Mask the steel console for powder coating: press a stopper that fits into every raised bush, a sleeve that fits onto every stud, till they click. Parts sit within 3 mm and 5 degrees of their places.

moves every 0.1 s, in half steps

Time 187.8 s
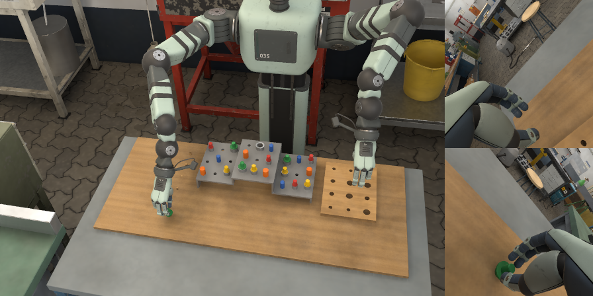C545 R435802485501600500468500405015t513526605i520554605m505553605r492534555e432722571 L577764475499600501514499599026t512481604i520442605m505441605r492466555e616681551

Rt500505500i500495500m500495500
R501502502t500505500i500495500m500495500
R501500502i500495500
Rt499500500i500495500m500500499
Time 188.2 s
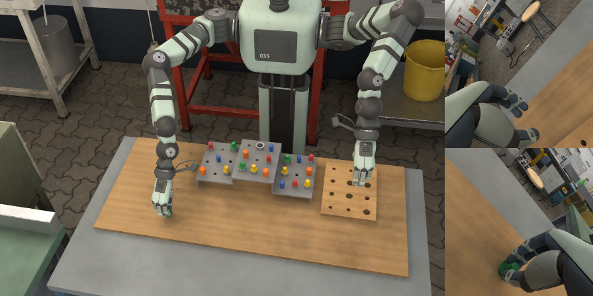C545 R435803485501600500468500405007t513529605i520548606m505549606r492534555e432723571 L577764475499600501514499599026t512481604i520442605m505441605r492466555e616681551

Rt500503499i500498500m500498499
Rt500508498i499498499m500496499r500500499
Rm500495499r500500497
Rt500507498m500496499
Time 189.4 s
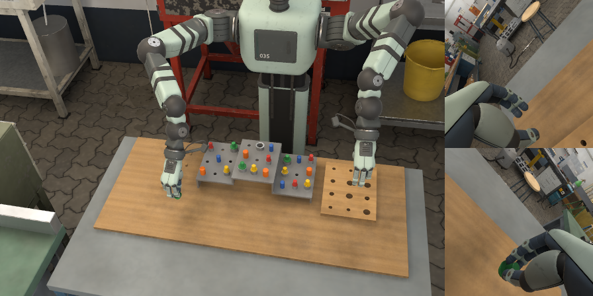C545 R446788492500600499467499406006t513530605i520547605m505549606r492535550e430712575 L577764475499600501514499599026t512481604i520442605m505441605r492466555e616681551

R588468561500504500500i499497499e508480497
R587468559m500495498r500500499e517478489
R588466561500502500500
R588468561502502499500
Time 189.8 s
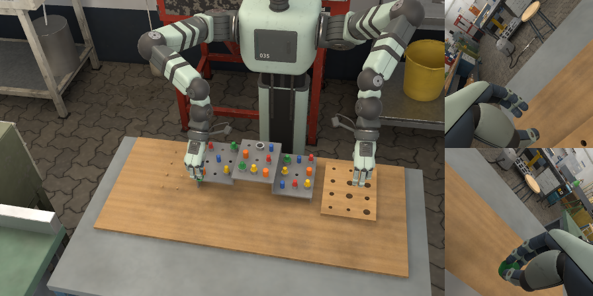C545 R465781504500600499465499406005t513530605i520547605m505549606r492535549e432707574 L577764475499600501514499599026t512481604i520442605m505441605r492466555e616681551

R589466560502504499500e553448476
R587466559e573426478
R585468560500504500500e589412484
R586468562500504500500e599412492
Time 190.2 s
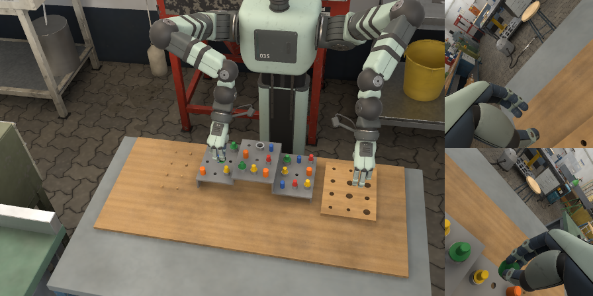C545 R481775515501600499464499407005t513530605i520547605m505549606r492535549e446693570 L577764475499600501514499599026t512481604i520442605m505441605r492466555e616681551

R586472562e608418499
R586482562502504499500e606440500
R587496559502504499500e612456501
R580514556e606480495
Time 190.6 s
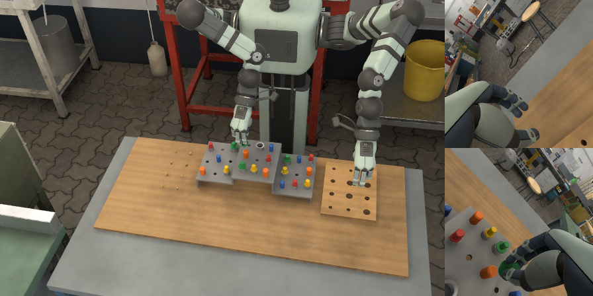C545 R502771529501600500461500408005t513530605i520547605m505549606r492535549e468679570 L577764475499600501514499599026t512481604i520442605m505441605r492466555e616681551

R567526547500502500500e590502489
R546532532e562518482
R524532520e537522484
R509520511
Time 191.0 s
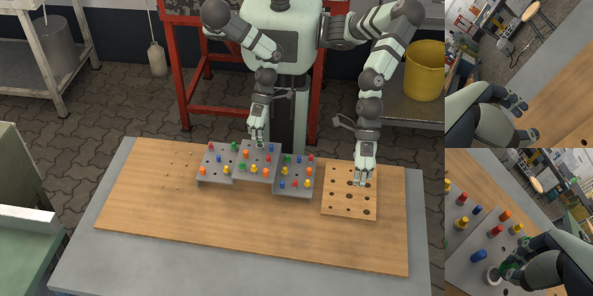C545 R513777536500600500460500408005t513530605i520547605m505549606r492535549e483680567 L577764475499600501514499599026t512481604i520442605m505441605r492466555e616681551

hold
hold
hold
R497504502
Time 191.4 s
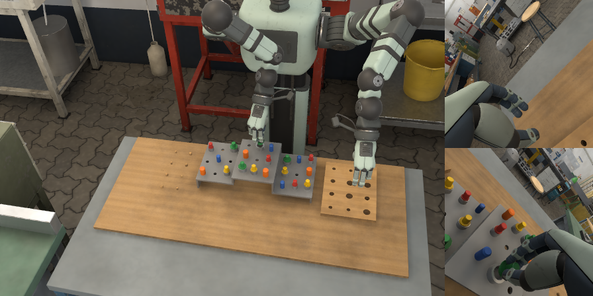C545 R513778536501600500460500408005t513530605i520547605m505549606r492535549e484681567 L577764475499600501514499599026t512481604i520442605m505441605r492466555e616681551

R497510502499502498500
R497516502
R498516504
R498514504
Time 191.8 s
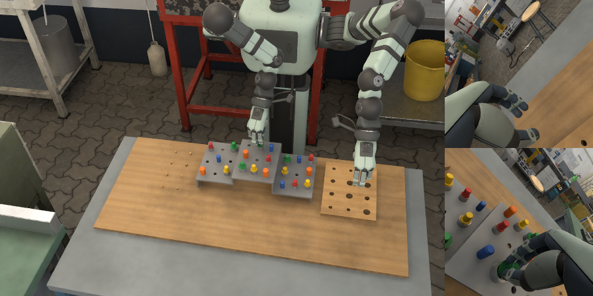C545 R513781536501600499459500409005t513530605i520547605m505549606r492535549e485683566 L577764475499600501514499599026t512481604i520442605m505441605r492466555e616681551

R499514503
R499522503
R499530503
R498530504
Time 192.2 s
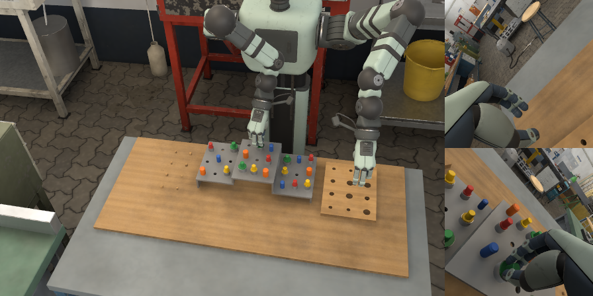C545 R513783536501600498460499409005t513530605i520547605m505548605r492535549e486685564 L577763475499600501514499599026t512481604i520442605m505441605r492466555e616681551

hold
hold
hold
R497514502t500506498i500498499m500497499
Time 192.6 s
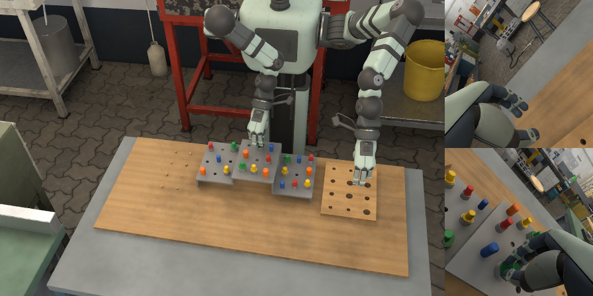C545 R513783536502600499459499409005t513530605i520547605m505548605r492535549e485685564 L577764475499600501514499599026t512481604i520442605m505441605r492466555e615681550

R498500504t500502500i500499500m500499500
R498498504t500499500i500501500m500501500
R498496504
Ri500502500m500502500
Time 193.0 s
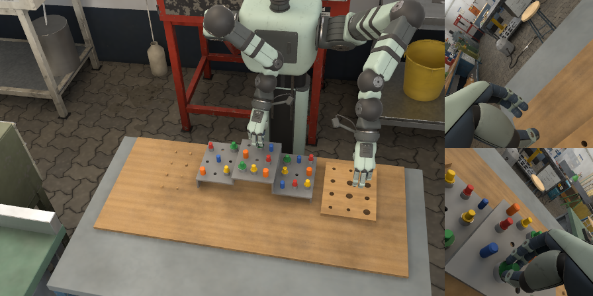C545 R513783536501600500459500409008t513527605i520547605m505549605r492535549e485684565 L577764474499600501514499599026t512481604i520442605m505441605r492466555e616681551

R498494504t500500499i500502500m500502500
R499480503t500498500i500504500m500503500
R499464503500500500500t500493500i500508500m500506500r500499502
R499442503t500491500i500510500m500509500r500499504
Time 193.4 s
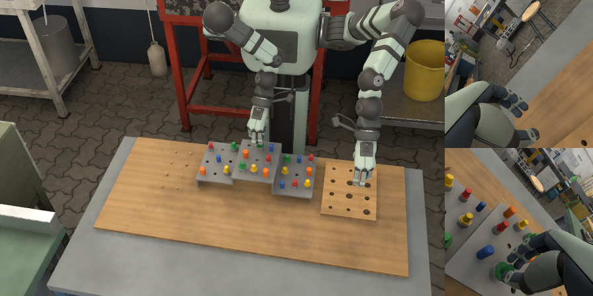C545 R513779536501600499460500409014t513526605i520552605m505553605r492535549e484681567 L577764475499600501514499599026t512481604i520442605m505441605r492466555e616681551

R499428503t500490500i500511500m500511500r500499505e483444544
R498420501t500492500i500508500e482442551
R498428504r500500503
R499448503
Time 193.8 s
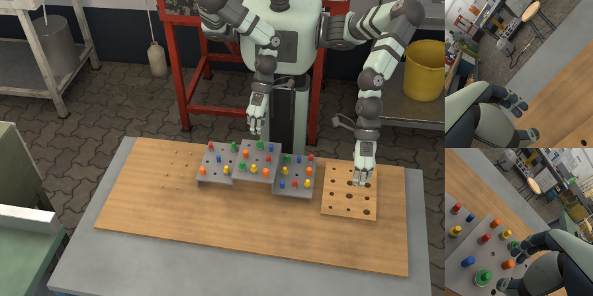C545 R513766536501600499460500408033t513516605i520562605m505563605r492534554e480670576 L577764475499600501514499599026t512481604i520442605m505441605r492466555e616681551

R498470501
R498488501
hold
hold
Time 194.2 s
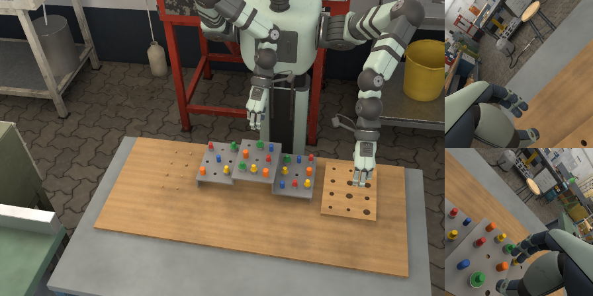C545 R513760536501600500460500408036t513515605i520563605m505564605r492534555e479668579 L577764475499600501514499599026t512481604i520442605m505441605r492466555e616681551

hold
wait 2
R497500502
hold
hold
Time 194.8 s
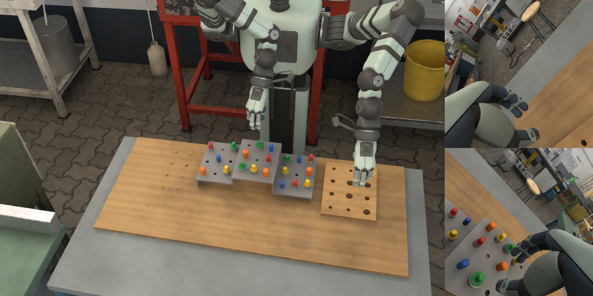C545 R512760536501600500460500408036t513515605i520563605m505564605r492534555e479668578 L577764475499600501514499599026t512481604i520442605m505441605r492466555e616681551

hold
hold
hold
hold
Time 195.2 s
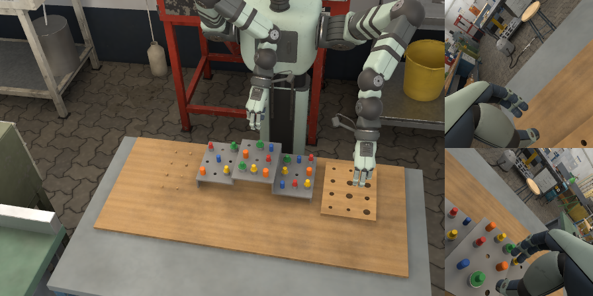C545 R512760536501600500460500408036t513515605i520563605m505564605r492534555e479668578 L577764475499600501514499599026t512481604i520442605m505441605r492466555e616681551

hold
hold
hold
hold
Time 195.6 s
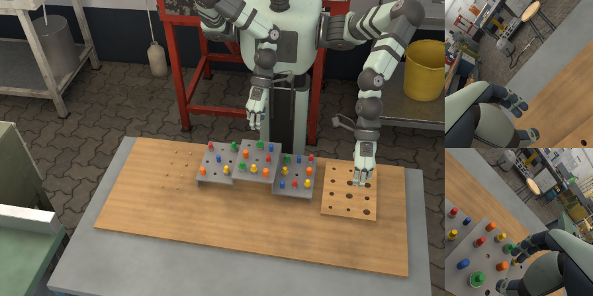C545 R512760536501600500460500408036t513515605i520563605m505564605r492534555e479668578 L577764475499600501514499599026t512481604i520442605m505441605r492466555e616681551

done
